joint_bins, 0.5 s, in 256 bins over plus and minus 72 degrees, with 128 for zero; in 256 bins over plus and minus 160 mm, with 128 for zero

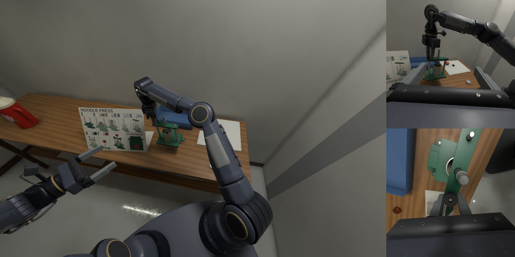R joints -14 70 40 36 127 -94 135, 619 17 260, 0 0 -100, -99 15 0, 29. L joints 31 5 -9 128 71 81 43, 373 205 371, 51 -86 -7, -85 -51 12, 110. Torso joints 535. Base. Camera 48 -24 787, 64 -21 -74, -31 -95 0

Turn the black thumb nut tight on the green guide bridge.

128 127 126 129 129 129 147 40 128 128 128 128 128 128 128 255 128 128 128 128
